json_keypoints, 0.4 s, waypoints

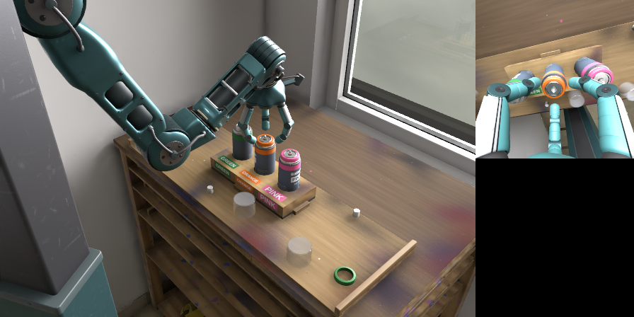R 451 -228 154, 2 -2 -100, -95 -30 -1, 54, tips 0 -35 152, 30 17 152, -31 18 151. Base. Camera -454 -481 769, 76 27 -59, 32 -95 -2
{"arm": {"points": [448.1, -226.1, 274.3, 485.8, -217.4, 154.9, 415.4, -239.5, 153.8], "thumb": [0.0, -35.1, 151.6], "index": [30.2, 17.4, 151.8], "middle": [-30.9, 17.9, 151.4]}, "base": [0.0, 0.0, 0.000]}

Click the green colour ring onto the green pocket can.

{"arm": {"points": [400.5, -251.7, 311.3, 453.3, -257.6, 196.3, 373.4, -267.2, 188.6], "thumb": [0.0, -38.6, 152.4], "index": [34.1, 19.5, 152.6], "middle": [-33.6, 19.4, 152.2]}}
